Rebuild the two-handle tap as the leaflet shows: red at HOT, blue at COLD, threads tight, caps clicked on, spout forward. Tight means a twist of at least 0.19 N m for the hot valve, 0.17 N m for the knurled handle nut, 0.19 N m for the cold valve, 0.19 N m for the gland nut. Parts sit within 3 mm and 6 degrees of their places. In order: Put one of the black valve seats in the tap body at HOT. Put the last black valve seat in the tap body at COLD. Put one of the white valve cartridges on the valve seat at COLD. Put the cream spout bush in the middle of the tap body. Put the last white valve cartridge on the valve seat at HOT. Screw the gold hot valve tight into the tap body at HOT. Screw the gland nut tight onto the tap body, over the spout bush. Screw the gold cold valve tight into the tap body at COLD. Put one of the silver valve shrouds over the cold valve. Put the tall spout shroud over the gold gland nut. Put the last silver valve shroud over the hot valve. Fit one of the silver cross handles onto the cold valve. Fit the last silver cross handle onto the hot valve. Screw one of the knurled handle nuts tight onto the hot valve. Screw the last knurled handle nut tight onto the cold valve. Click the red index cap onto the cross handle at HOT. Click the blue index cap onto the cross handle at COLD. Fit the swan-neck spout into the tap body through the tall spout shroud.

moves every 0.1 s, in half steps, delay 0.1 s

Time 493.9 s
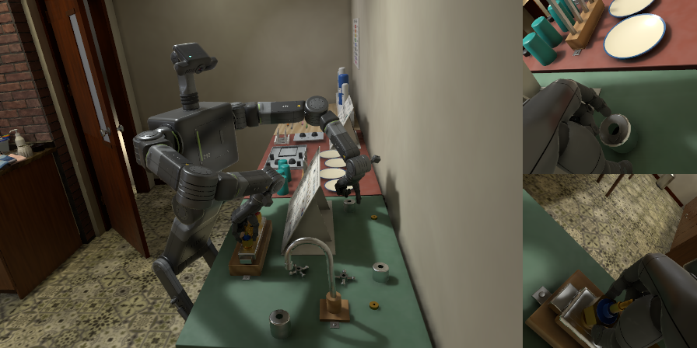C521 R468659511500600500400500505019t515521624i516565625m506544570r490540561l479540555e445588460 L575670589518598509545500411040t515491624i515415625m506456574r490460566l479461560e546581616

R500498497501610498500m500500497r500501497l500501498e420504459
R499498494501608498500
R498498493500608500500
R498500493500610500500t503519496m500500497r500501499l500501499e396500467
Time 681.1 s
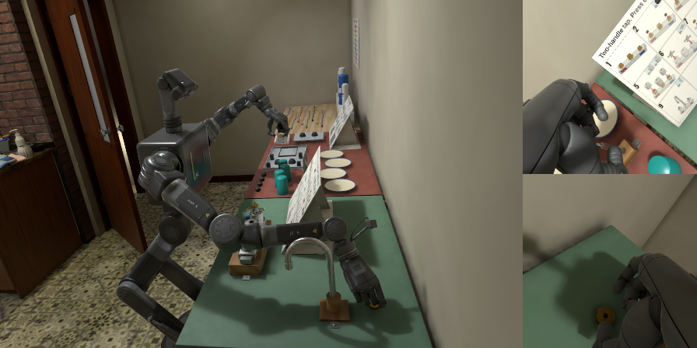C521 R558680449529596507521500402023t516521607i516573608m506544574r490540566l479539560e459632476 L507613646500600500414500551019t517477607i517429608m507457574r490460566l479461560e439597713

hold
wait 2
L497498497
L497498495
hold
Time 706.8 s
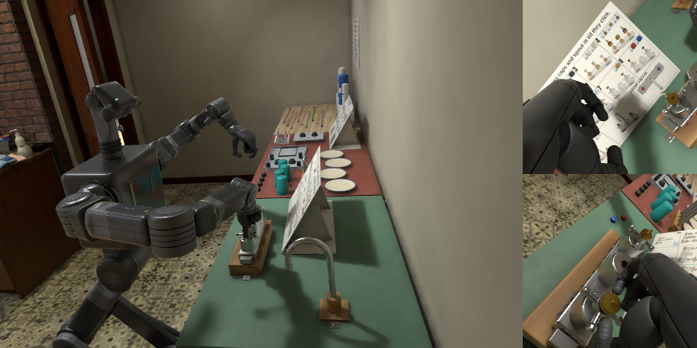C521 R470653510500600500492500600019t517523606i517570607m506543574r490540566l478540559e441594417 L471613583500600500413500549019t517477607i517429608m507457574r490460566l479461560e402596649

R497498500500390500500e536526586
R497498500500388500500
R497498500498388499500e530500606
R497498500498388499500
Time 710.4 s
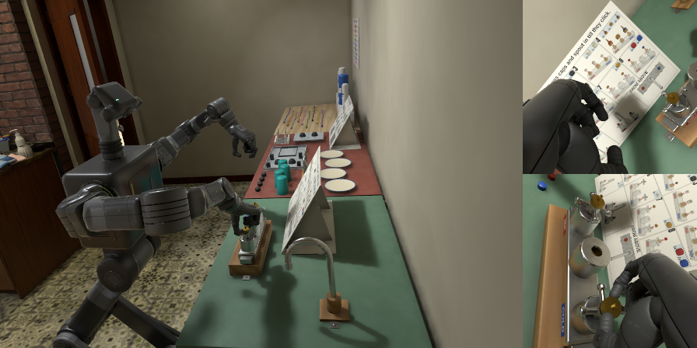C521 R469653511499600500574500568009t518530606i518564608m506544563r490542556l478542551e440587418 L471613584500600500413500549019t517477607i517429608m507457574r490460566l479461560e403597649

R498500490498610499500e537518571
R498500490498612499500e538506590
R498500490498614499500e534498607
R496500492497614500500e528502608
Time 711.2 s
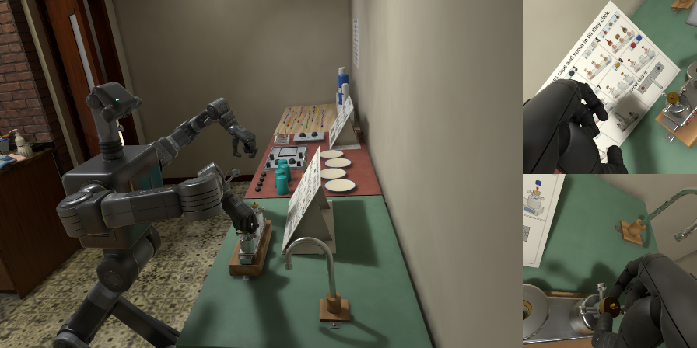C521 R469653510500600501573501432009t519529607i518563608m506544563r490542556l478542551e451591449 L471613584500600500413500549019t517477607i517429608m507457574r490460566l479461560e403597648

R498500493497544500500t501500500i500501500
R498500493498488499500t500499500
R499500492500434500500t500498500i500502500e497472469
R501498493500400500500t499498500i500503500e490438448
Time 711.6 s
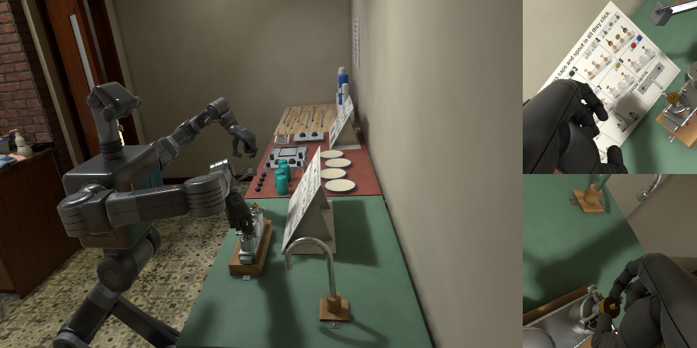C521 R468653510500600500551500414011t520528607i518564608m506544563r490542556l478542551e451590453 L471613583500600500413500549019t517477607i517429608m507457574r490460566l479461560e403596648

R499498494500388500500t499497500i500503500
R498498496500386500500t497494501i499506500m500499504r500499504l500499503
R501500496500388500500t497494500m500500506
R501498498500386500500t498499499m500500506r501497504l501498506
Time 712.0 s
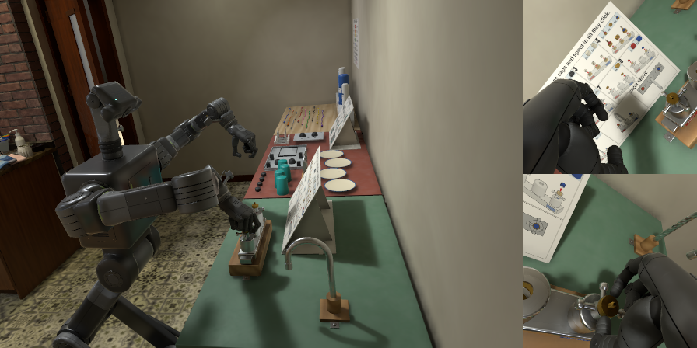C521 R469653510500600500594501466017t519524607i518568608m506544564r490542557l478541552e449583442 L471613583500600500413500549019t517477607i517429608m507457574r490460566l479461560e403596648

R501498498501386498500m500500506r500499505e466494403
R500496500501390498500m500500505l500500503
R500496500501398498500m500500504r500501503l500500502
R500496500503408500500i500500499r500500502
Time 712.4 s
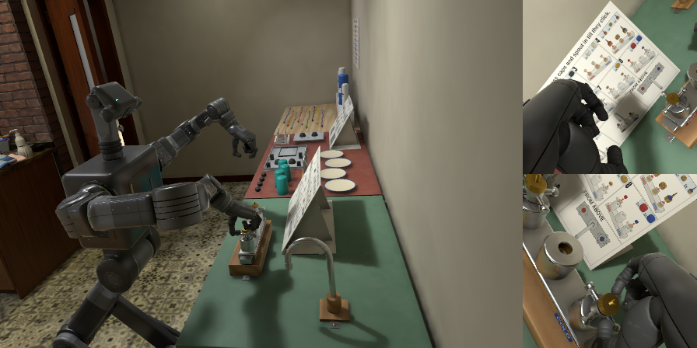C521 R469653510499600499590501544019t517523606i517571608m506544572r490540563l478539558e442582423 L471613583500600500413500549019t517477607i517429608m507457574r490460566l479461560e402597649

R501498498503422500500r500500502e484482479
R501496498501432498500l501500501
R503496500501436498500
R502498501503436500500e505544491
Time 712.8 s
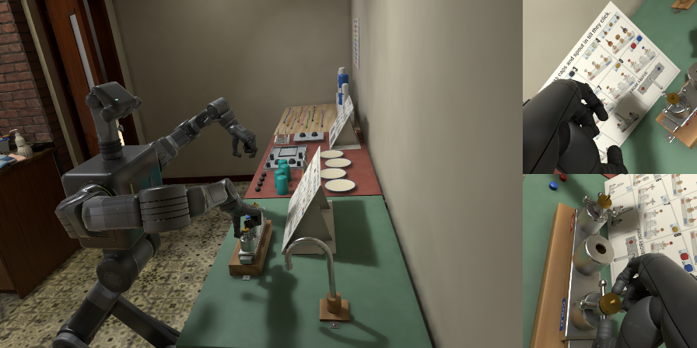C521 R469653510500600499551501586019t517523606i517571607m506544574r490540566l478539559e438579417 L471613583500600500413500549019t517477607i517429608m507457574r490460566l479461560e402597649

R500498500503432500500e511582493
R498500499500428500500
R498500499500420500500
R499498502500408500500
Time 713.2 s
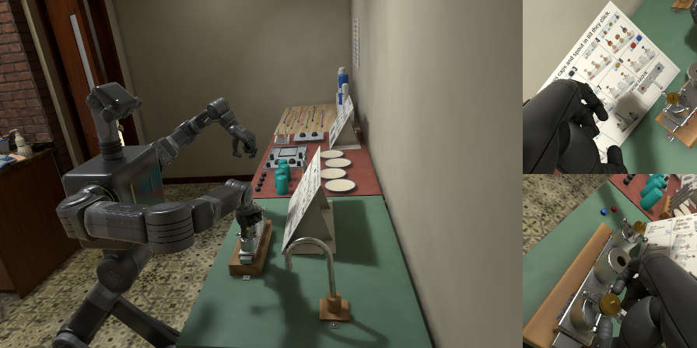C521 R470653510500600500505500600019t517523606i517571607m506544574r490540566l479539559e440592416 L471613583500600500413500549019t517477607i517429608m507457574r490460566l479461560e402597649

R499498502500394500500e531540569
R499498502500390500500
R497498500500388500500e532510598
R496502499500388500500
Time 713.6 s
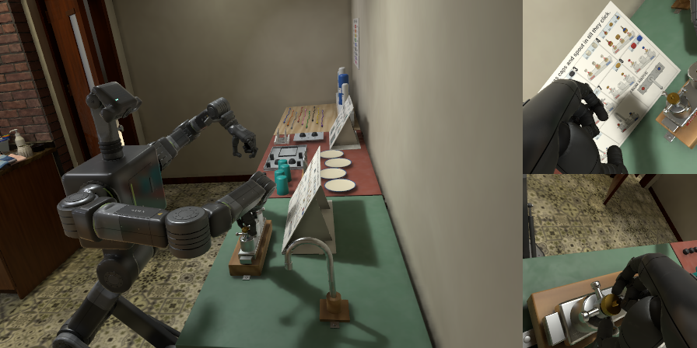C521 R470653511500600500438500578019t517523606i517571607m506544574r490540566l479539559e446601429 L471613583500600500413500549019t517477607i517429608m507457574r490460566l479461560e402597649

R496498499498388499500e523492609
R496498499498386499500
R497498497497386497500t500504500i500496500e507482593
R497500497498388496500t500505500
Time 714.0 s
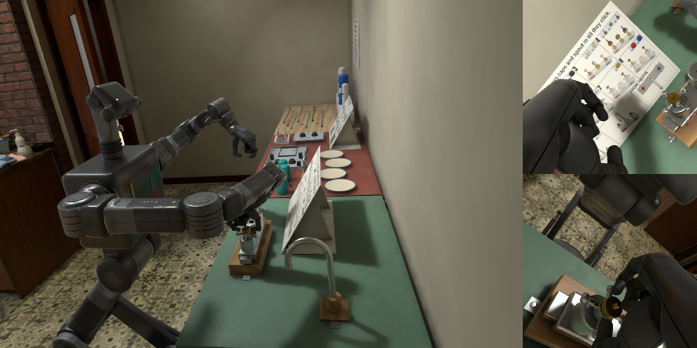C521 R469653511499600501400499499019t517523606i517571607m506544574r490540566l479539559e451600454 L471613583500600500413500549019t517477607i517429608m507457574r490460566l479461560e402597649

R500498497497406497500i500495500e499478561
R500498497497446497500i500495500
R501498496497482497500t500497500i501495500
Ri501495500
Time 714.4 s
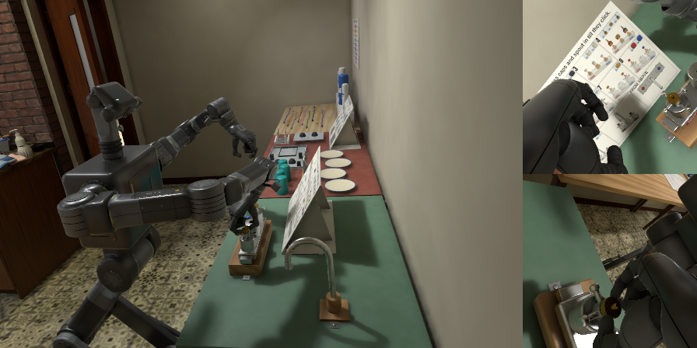C521 R468653511499600501414500449012t517528606i517565607m506544574r490540566l479539559e451597461 L471613584500600500413500549019t517477607i517429608m507457574r490460566l479461560e403597648

Rt500499500i500499500
Rt500505499i500496498m500500499r500501498l500500499
Rt501510497i501493496m500500497r500500497l500500497
Rt501511496i502491495r500500497
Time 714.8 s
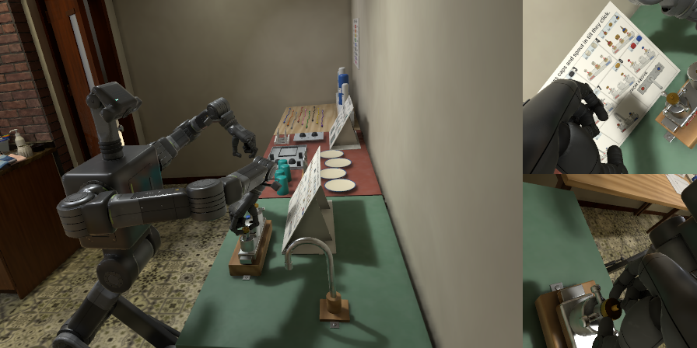C521 R468653511500600500415500447011t517528606i518563607m507544573r490540565l479539559e451597461 L471613583500600500413500549019t517477607i517429608m507457574r490460566l479461560e403597648

R498498499500504500500m500500497r500500497l501500497
R500498497501536498500t501510496i502489495m500500497r500500497
R501500498501580498500m500500497r500500497l501501498e502512460
R501500498502606501500m500500497r500500497l500500498
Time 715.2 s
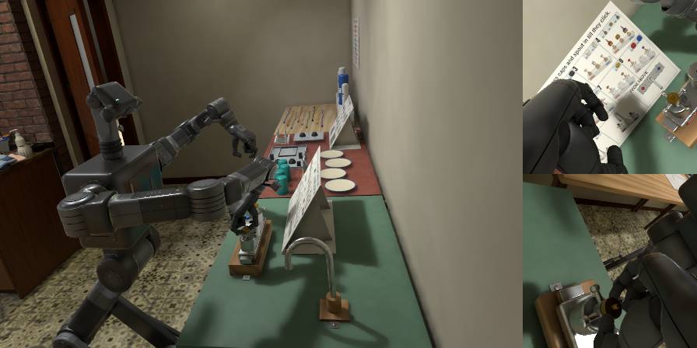C521 R469653511501600500407501463009t517529606i518563608m507544569r490540561l479540555e452598457 L471613584500600500413500549019t517477607i517429608m507457574r490460566l479461560e403597648

R503500497502612501500e496512422
R503500497500612500500m500500497r500501497l500500498
R503500497500612500500e483504401
R504500495503612500500m500500497l500501498
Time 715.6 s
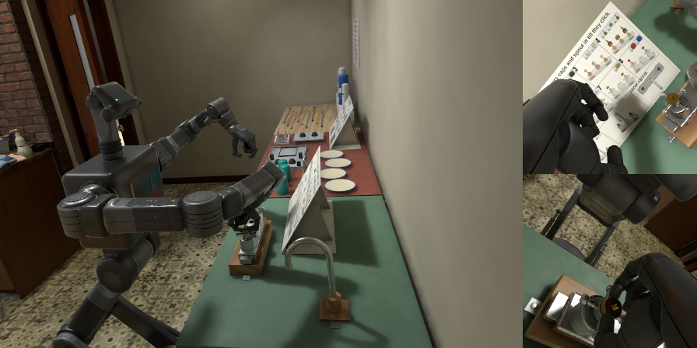C521 R469653511500600499405501531009t517530606i518563608m507544566r490540559l479540553e450600444 L471613583500600500413500549019t517477607i517429608m507457574r490460566l479461560e402597648

R505500494501612498500e470492401
R505500494500614500500m500501498r500501499l500501499e466478408
R505500494500612500500e465460420
R503500493503600500500e468436441
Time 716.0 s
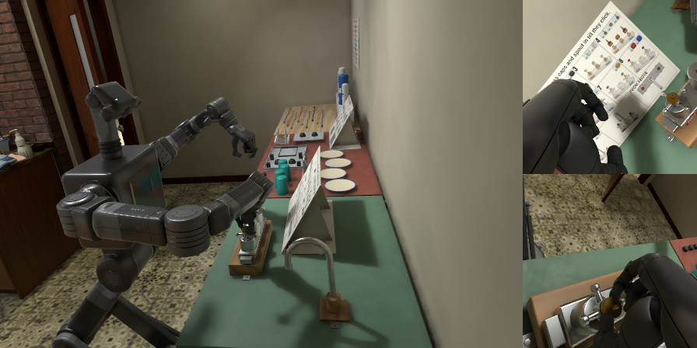C521 R469653511500600499457501590009t518530606i518564608m507544563r490541557l478541551e444598424 L471613583500600500413500549019t517477607i517429608m507457574r490460566l479461560e402596649

R505500491503582500500r499501499e477426468
R505500491501574498500e483424489
R503500490500568500500e486424501
R500500490500564500500e491442508
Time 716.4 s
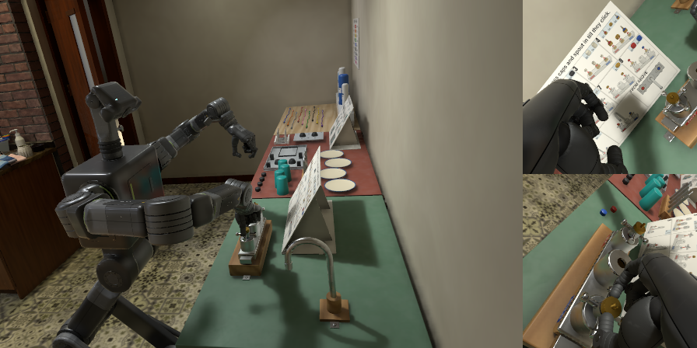C521 R469653511500600500525500597009t519530606i518564608m507545563r490542556l478541551e439580417 L471613584500600500413500549019t517477607i517429608m507457574r490460566l479461560e402597649

R500500490500562500500e497486503
R500502490500562500500e505532491
R500502490500576500500e514572501
R500502490498594499500e523570516
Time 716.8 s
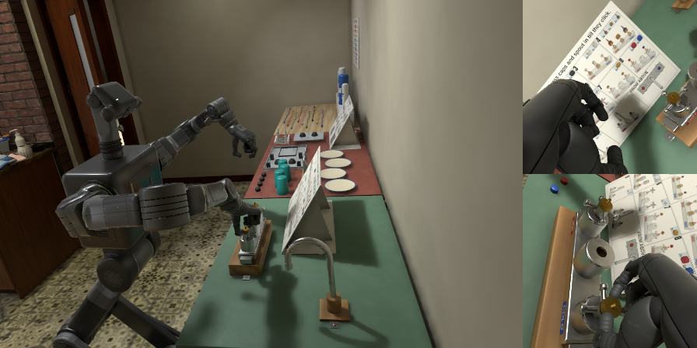C521 R469653511500600500559500580009t518530606i518564608m507545563r490542556l478541551e439580417 L471613584500600500413500549019t517477607i517429608m507457574r490460566l479461560e402596649

R500500490498606499500e532538552
R499500492498610499500e538514580
R499500492498612499500
R499500492500614500500e533502602
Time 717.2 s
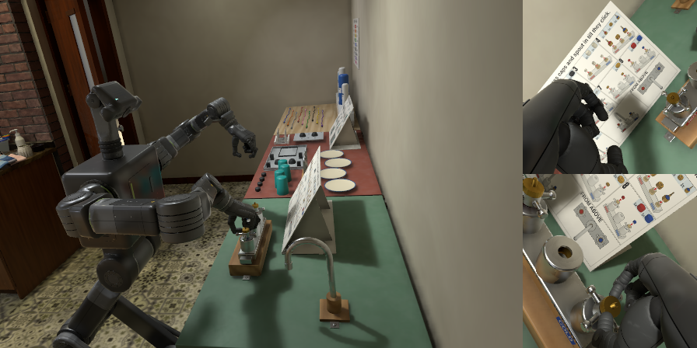C521 R469653511500600501599500512009t519530606i518564608m507545563r490542556l478541551e447591430 L471613584500600500413500549019t517477607i517429608m507457574r490460566l479461560e402596649

R498500493499614502500t497508496i502487493r500501500l500501500e526492611
R496500492497614500500e517476609
R498500493497612500500e512512590
R498500493497612500500t498508497i502489494
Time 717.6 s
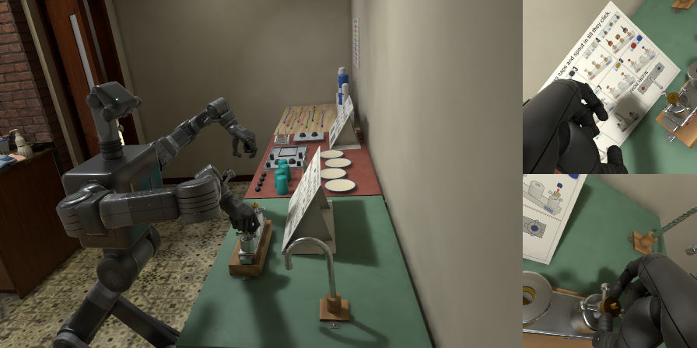C521 R469653511500600501577501436009t519529607i518563608m507545563r490543556l478542551e451590451 L471613584500600500413500549019t517477607i517429608m507457574r490460566l479461560e403597648

R495500493497580500500t500504499i501495498e504526549
Rt501500500i500501500e500500528
R496500492498476499500t501499500
R499500492500426500500t500498499i499503500e496468463
